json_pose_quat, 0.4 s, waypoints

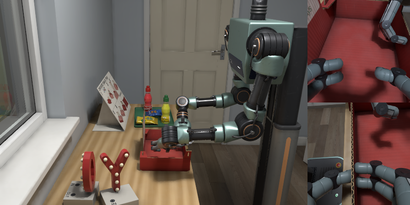R 335 -62 785, 1 68 -73, 100 -2 0, 0, tips 0 -14 127, 12 1 128, -12 1 128. L 426 14 813, 5 -77 -64, -100 -5 -2, 45, tips 0 32 129, 12 -30 130, -12 -30 133. Base. Camera 478 1304 1485, 0 -95 -32, -100 -1 1
{"right": {"position": [0.335, -0.062, 0.785], "rotation": [0.256, -0.663, -0.652, -0.262], "gripper": 0.000, "thumb": [0.000, -0.014, 0.127], "index": [0.012, 0.001, 0.128], "middle": [-0.012, 0.001, 0.128]}, "left": {"position": [0.426, 0.014, 0.813], "rotation": [0.288, 0.652, -0.628, 0.312], "gripper": 0.045, "thumb": [0.000, 0.032, 0.129], "index": [0.012, -0.030, 0.130], "middle": [-0.012, -0.030, 0.133]}, "base": [0.000, 0.000, 0.000]}

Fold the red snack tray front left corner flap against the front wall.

{"right": {"position": [0.334, -0.062, 0.781], "rotation": [0.256, -0.663, -0.654, -0.261], "thumb": [0.000, -0.001, 0.120], "index": [0.012, -0.009, 0.122], "middle": [-0.012, -0.008, 0.123]}, "left": {"position": [0.429, 0.087, 0.846], "rotation": [0.246, 0.715, -0.546, 0.361], "index": [0.012, -0.029, 0.131], "middle": [-0.012, -0.030, 0.131]}}
